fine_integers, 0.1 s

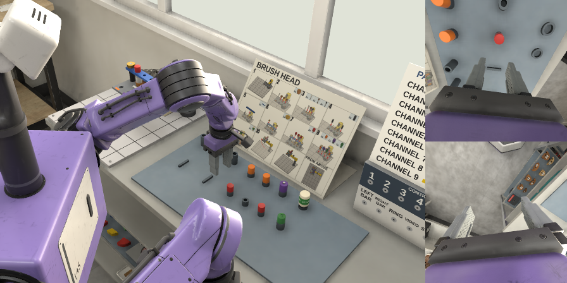R 380 -189 333, 0 0 -100, 0 100 0, 94. L 389 463 97, 0 0 -100, -71 -71 0, 41. Base. Camera 398 -591 1001, -3 79 -61, 100 3 0
38018,-18882,33315,-22,31414,7,9400,38855,46322,9655,-29020,12010,54,4134,0,0,0

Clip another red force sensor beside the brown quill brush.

37991,-18852,33343,-27,31410,10,9400,39063,46145,9514,-29025,12024,-11,4134,-5,-5,3
